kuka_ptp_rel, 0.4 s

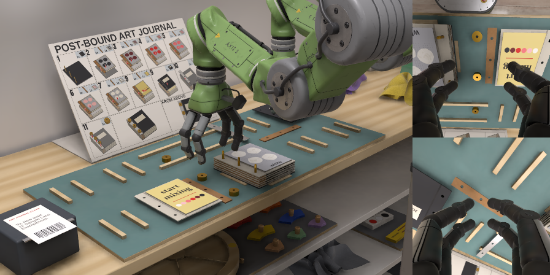R joints 2 -7 46 65 132 131 3, 497 -215 85, 0 0 -100, -60 80 0, 19, tips 19 -17 146, 18 17 146, -18 17 146, -18 -18 146. L joints -14 -39 73 69 46 -128 -31, 395 120 101, 0 -1 -100, 1 100 -1, 76, tips 18 46 147, 18 -46 147, -18 -46 147, -18 46 147. Torso joints 767. Base. Camera -496 939 626, 69 -62 -38, -67 -74 -2

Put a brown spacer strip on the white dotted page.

R: PTP_REL {A1 -0.02, A2 -2.69, A3 5.68, A4 -4.79, A5 2.14, A6 -3.36, A7 -34.62}
L: PTP_REL {A1 12.72, A2 2.06, A3 -6.86, A4 4.80, A5 0.01, A6 0.05, A7 -12.74}
L: GRIP(76.9)
SET_torso({t1 1.6})
